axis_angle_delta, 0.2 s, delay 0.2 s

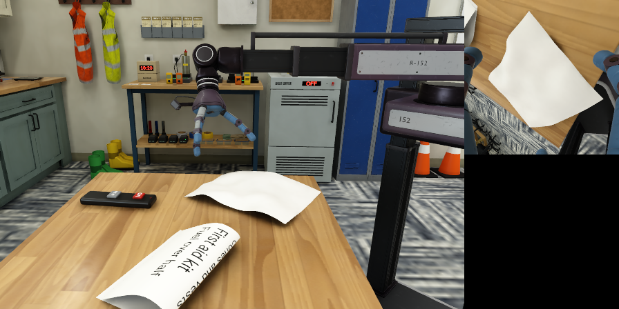R 594 -378 1004, 30 44 -85, -83 -33 -46, 142, tips 0 -79 147, 61 35 148, -96 55 128. Camera 1148 289 1260, -65 -69 -31, -73 68 1

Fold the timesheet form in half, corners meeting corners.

position: 0.2 0.5 -0.2; rotation: -0.42 -0.34 0.84 7.9; thumb: 0.0 -0.5 -0.1; index: 0.7 0.5 -0.1; middle: -0.1 0.0 0.0
